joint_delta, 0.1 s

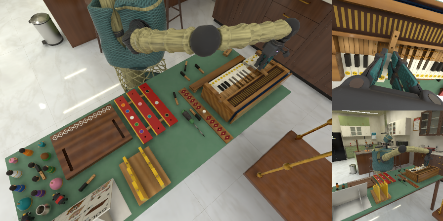R joints 122 28 56 82 121 86 89, 834 -165 173, -9 -9 -99, -72 -68 13, 13. Torso joints 455. Base. Camera 481 -997 890, -14 47 -87, 97 26 -1

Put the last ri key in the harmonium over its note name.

R499498510533491485471493
